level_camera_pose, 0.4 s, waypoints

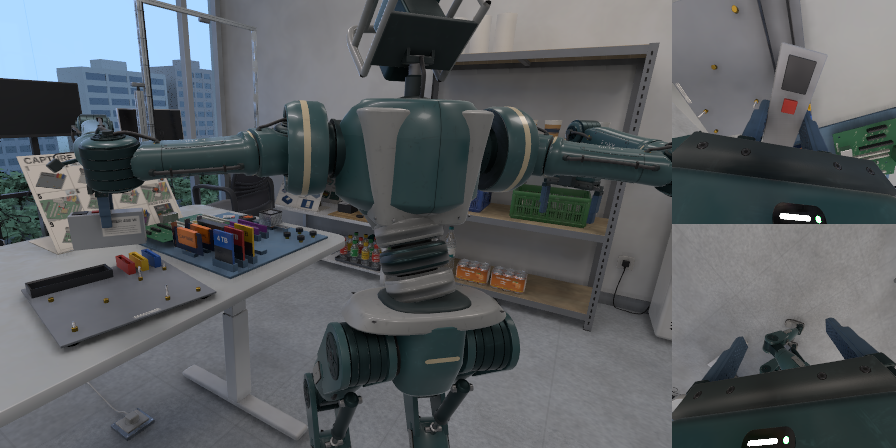R 617 245 994, -1 100 1, 59 1 -81, 110. L -530 260 877, 0 100 0, -39 0 92, 40. Base. Camera 413, 1 28 96, 100 -3 0
R654561499499600501559501419110 L367565469500600500461500592040 B500500500

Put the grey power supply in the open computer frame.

L351572456499600500428499570030
